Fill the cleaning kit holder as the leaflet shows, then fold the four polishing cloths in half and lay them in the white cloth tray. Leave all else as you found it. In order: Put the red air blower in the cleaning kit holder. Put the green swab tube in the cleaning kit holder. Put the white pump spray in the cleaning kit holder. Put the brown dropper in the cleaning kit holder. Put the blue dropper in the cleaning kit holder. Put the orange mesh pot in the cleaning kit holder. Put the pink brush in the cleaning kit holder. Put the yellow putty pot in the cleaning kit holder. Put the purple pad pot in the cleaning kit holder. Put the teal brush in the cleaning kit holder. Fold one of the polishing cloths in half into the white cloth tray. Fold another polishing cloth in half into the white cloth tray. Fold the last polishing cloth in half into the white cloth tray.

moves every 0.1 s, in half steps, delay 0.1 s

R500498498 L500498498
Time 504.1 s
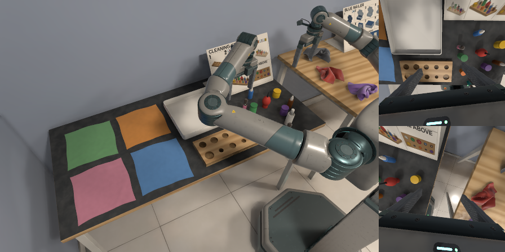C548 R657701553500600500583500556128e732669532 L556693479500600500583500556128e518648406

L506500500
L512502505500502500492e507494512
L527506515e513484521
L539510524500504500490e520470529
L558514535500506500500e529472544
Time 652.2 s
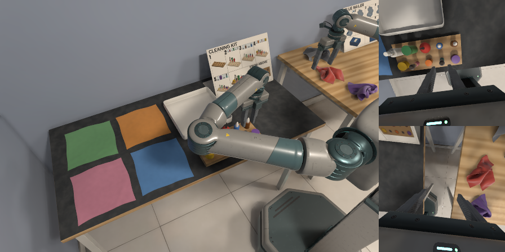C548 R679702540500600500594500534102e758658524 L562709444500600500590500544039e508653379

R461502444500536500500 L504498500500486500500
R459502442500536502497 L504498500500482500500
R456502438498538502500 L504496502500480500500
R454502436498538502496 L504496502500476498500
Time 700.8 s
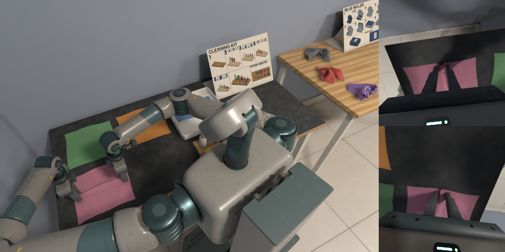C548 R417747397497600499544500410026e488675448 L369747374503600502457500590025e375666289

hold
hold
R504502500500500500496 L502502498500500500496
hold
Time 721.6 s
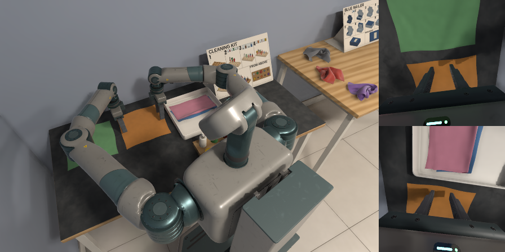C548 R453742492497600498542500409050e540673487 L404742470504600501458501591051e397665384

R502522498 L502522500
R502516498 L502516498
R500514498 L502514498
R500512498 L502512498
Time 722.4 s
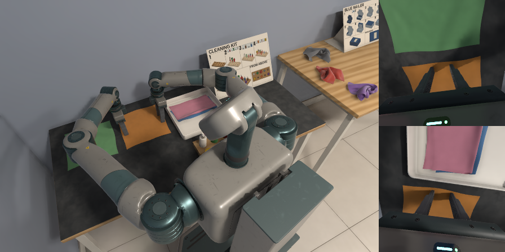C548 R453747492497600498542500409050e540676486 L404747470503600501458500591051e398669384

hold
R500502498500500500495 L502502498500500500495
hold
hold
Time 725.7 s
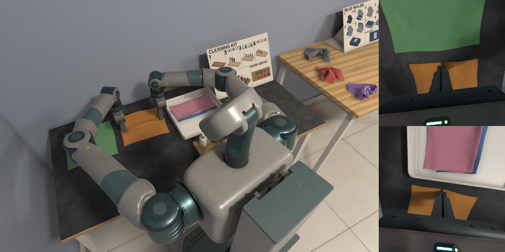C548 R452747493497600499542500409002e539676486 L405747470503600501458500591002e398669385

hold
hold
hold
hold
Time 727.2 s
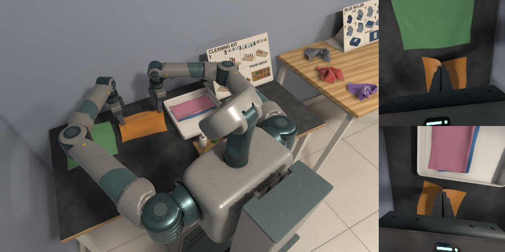C548 R452732493495600497542500409003e541669487 L405732471505600502458500591002e397662384

R502402502498500502500 L502400502
R500402502 L502402502500500498500
R500408502498500504500 L502408504500500498500
R502416504 L504416502
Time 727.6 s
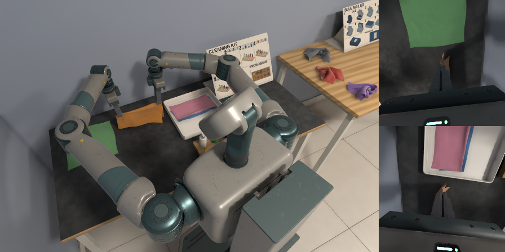C548 R452717494494600497542499409003e541661488 L405716472506600503458500591002e398654384

R508428504 L508428504502500498500
R514438505500500502500 L516438505
R529454508502500502500 L529454508504500500500
R543468514504500502500 L543468514
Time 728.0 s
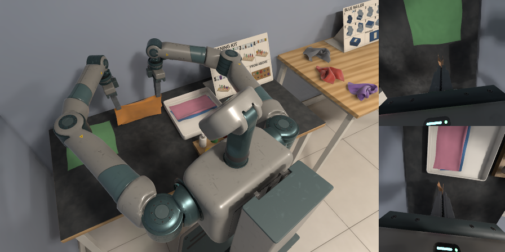C548 R454705495492600496542500409003e542655488 L406705473507600503458500591002e399648385

R559480519506500504500 L559482519506500502500
R573488524506500504500 L575490524506500502500
R590494529506500504500 L590496527508500504500
R602498532508500504500 L604496530510500503500e530490530
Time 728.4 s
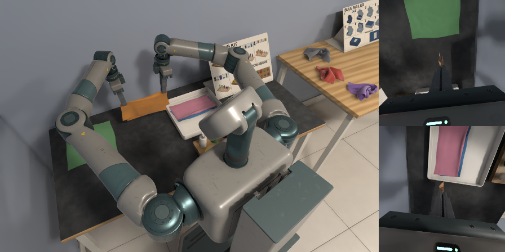C548 R463702498491600500542504409003e550653490 L415702476506600506458497591002e401646387

R612498536508498504500 L614498534510500503500e536492534
R620498539510498503500 L620498537510500503500
R626498541510498503500 L626498539512500503500
R628498541510500505500 L628498541512500505500
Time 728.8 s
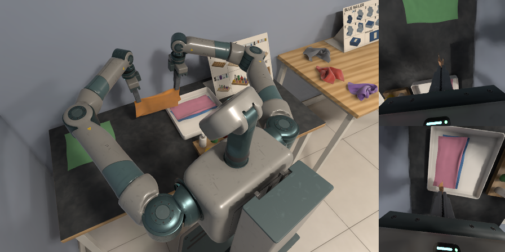C548 R480702504488599505542509410003e568655493 L433702482504599511458491590002e406644392

R628498541510500505500 L628498541512500505500
R626498539510500505500 L628498539512500505500
R622498537510500503500 L622498537512500503500
R614498536510500503500 L616498536512500503500
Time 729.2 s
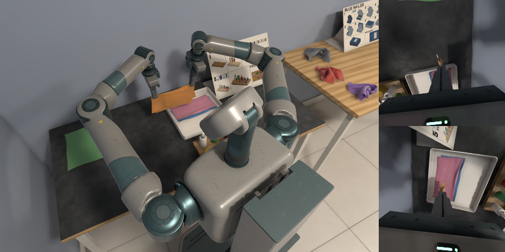C548 R500702511485598510542516411003e590656492 L453702489501598517458484589002e415643399

R604498532510500503500 L604498532510500503500
R594498531 L594498529508500504500
R580498526508500502500 L579498524508500502500
R565498520506500502500 L565498518506500502500
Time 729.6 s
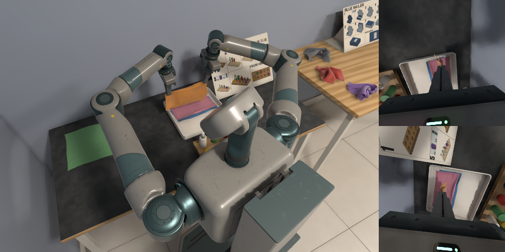C548 R517703517483597515542521412003e607658488 L470703494499597522458479588002e425642405

R547498513 L547498513506500502500
R533496508 L532496506
R518496503502500500500 L518496503
hold
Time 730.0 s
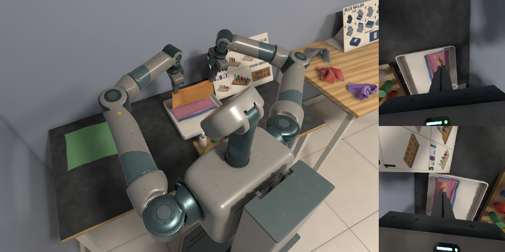C548 R525703519482597517542523412003e616658485 L478702497498597525458476588002e432641409

hold
hold
hold
hold
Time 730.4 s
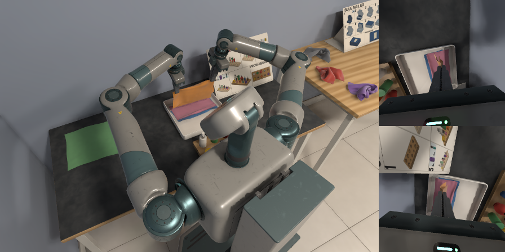C548 R525702520482597518542524412003e616658485 L478702497498597525458476588002e432641409

hold
L498498496
R498498496
hold
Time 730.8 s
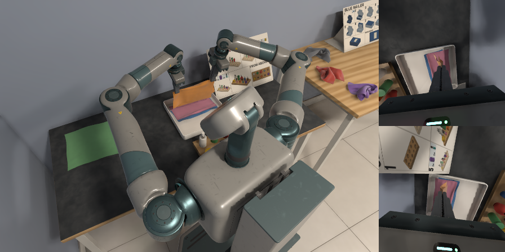C548 R525702520482597518542524412003e616658485 L478702497498597525459476588002e432641409

hold
L500498496
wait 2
R500500496 L500502496
R500504496 L500506496
R500512496 L500514496
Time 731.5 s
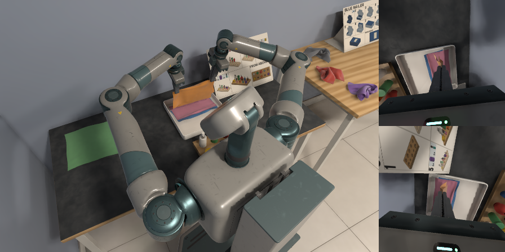C548 R525703519482597518542524412003e616659485 L478703497498597525459476588002e432642409

R502520496 L500522494
R502530496 L500530494
R502538496 L502538494
R504542492 L503542490
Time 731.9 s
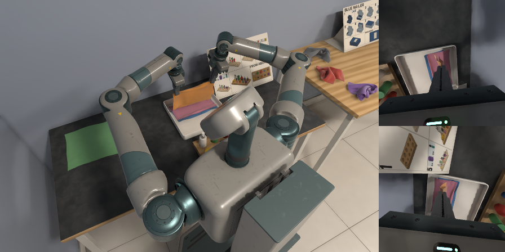C548 R525706519482597518542524412003e617660485 L478706497498597525459476588002e431643409

R505542486e512510495 L505542486
R509536477502500502500 L509536477
R512532469 L512532471502500500500
R516526465 L514528465
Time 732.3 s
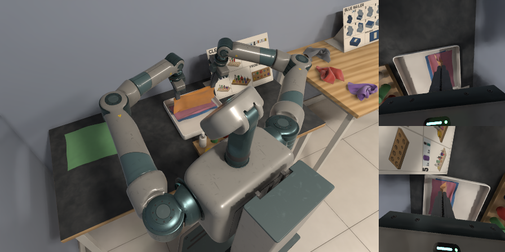C548 R526713518482597518541524412003e619662484 L479713495498597525459476588002e430647409

R518524463 L516526461
R516522461 L516522461
R516522461 L518522461
R518524461 L518522461500500502500
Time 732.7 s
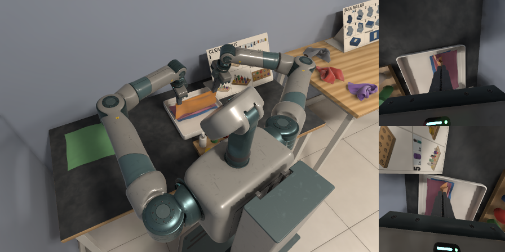C548 R529717512482597519541525412003e624663481 L481718489498597526458475588002e426649407

R518526461 L518524461
R518526461 L516526461
R516526463 L516528463
R516528465502500500500 L514528463
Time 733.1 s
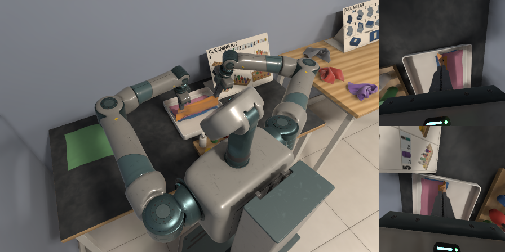C548 R531721507482597519541525412003e627664480 L484721484497596526459475588002e425650407

R514528465 L514530465
R514530467 L514532465502500500500
R514530467 L514532467
R514532467 L514532467
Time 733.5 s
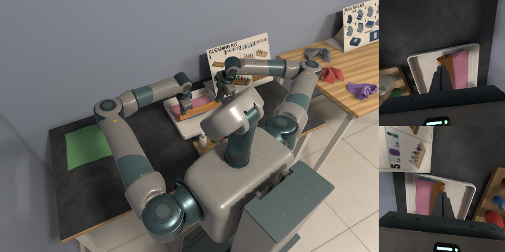C548 R534726502482596519541525413003e630666478 L486726479497596526459475588002e424652406

R512534469 L514532469
R512534469 L514534469
R512534469 L512536471
R514534469 L512536469
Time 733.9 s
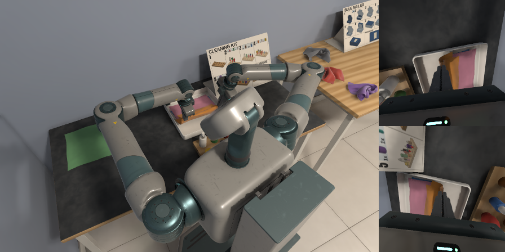C548 R536732497482596519541525413003e633667476 L489732475497596527459474587002e423655406

R512534469 L512534469
R512534469 L512534469
R512534471 L512534469
R513530473 L511530473
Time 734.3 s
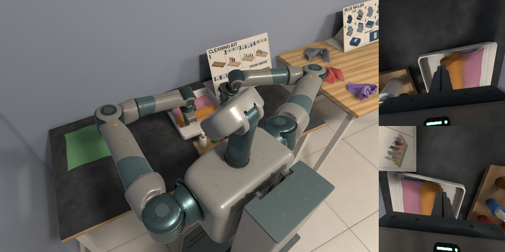C548 R538738492482596519541525413003e635669474 L491738470497596527459474587002e423659406

R511526475 L509526477
R507518482 L507518482
R505512486 L505514486
hold
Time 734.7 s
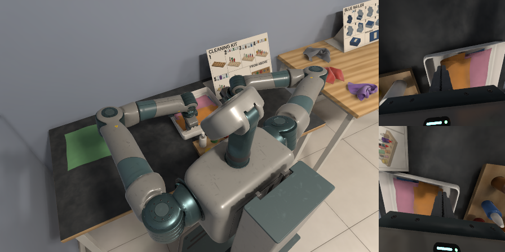C548 R540742489482596519541525413003e637670473 L492742467497596527459474587002e422661406

hold
hold
hold
R500498498500500500514 L500496496500500500515
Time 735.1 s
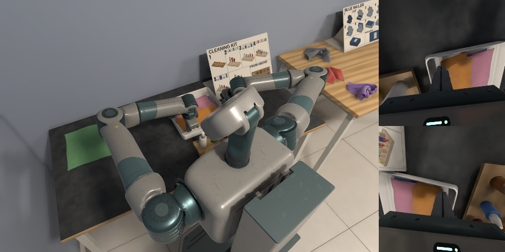C548 R540743488482596519541525413003e637670473 L493743466497596527459474587002e422662406

R500496498500500500516
L500494496
R500492496500500500504 L500494496500500500505
R500490496 L502492496
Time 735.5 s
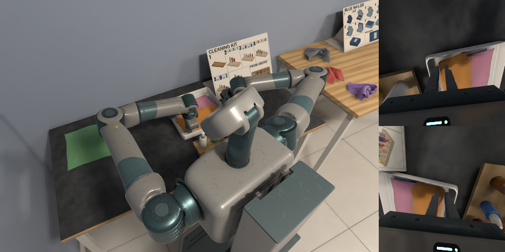C548 R540743488482596519541525412023e637670473 L493743466497596527459474587022e422662406

R500488494 L502490496
R502486494 L502486496
R502482494 L502482494
R502474494 L502472494
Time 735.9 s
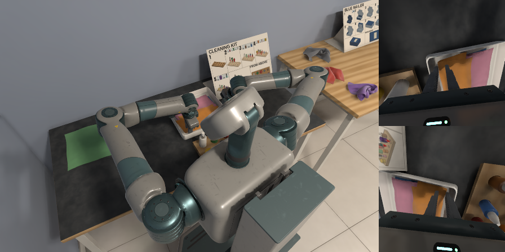C548 R540741488481596519541525412023e637670473 L493741465497596527459475587022e422661406

R502464496498500500500 L500464494498500498500
R502456498496500498500 L500454498496500496500
R500450502494500496500 L496452500492500496500
R498450506490500495500e485482511 L494452504490500497500e504470500
